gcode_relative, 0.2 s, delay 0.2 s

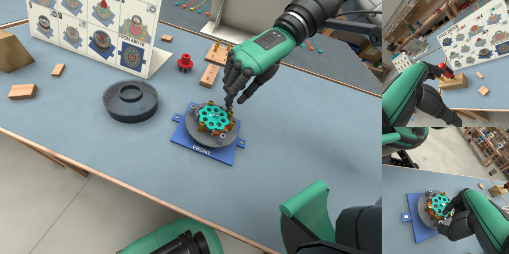R 385 -254 887, -3 5 -100, -4 100 5, 11, tips 14 29 124, 15 66 126, 7 44 68, -10 41 61, -22 40 55. L 530 256 1114, 17 -6 -98, -92 34 -18, 96, tips 15 12 123, 21 -106 124, 4 -106 125, -13 -107 122, -28 -104 102. Base. Head -26 35. Camera 234 -38 1085, 47 -36 -80, -41 -90 16

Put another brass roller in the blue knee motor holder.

T1 G91 G1 X41.5 Y-37.3 Z1.7 A-0.3 B-0.2 C-10.8 S11.6
T1 M100 (middle) 0.8 -0.1 0.9
